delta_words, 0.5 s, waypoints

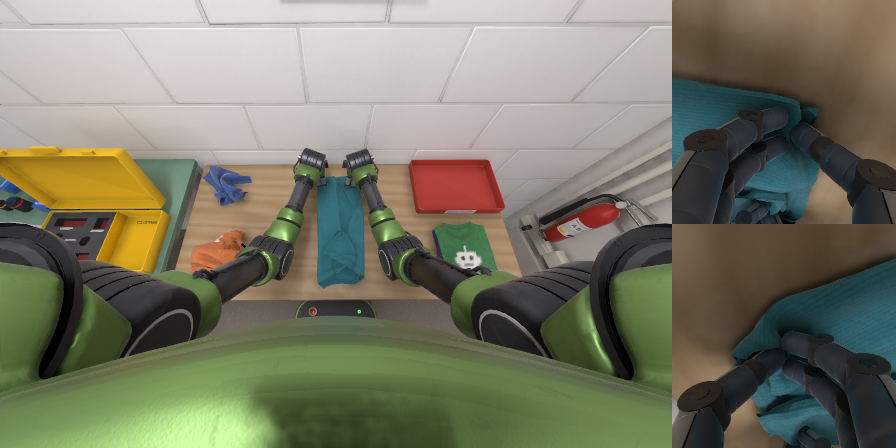R 57 819 559, -12 99 0, -10 -1 -99, 0, tips 0 -8 147, 12 7 146, -12 5 148. L -59 817 559, 12 99 0, -11 1 99, 1, tips 0 14 146, 12 -6 148, -12 -3 148. Base. Head 0 66. Camera 839, 0 91 40, 100 0 0

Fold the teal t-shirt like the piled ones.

R right 1 up 8 near 3 tipaway 0 open 1t500517491i500488495m500484492 L left 1 up 7 near 3 cw 1 tipright 1 close 1t500483492i500512494m500514493 B500500500
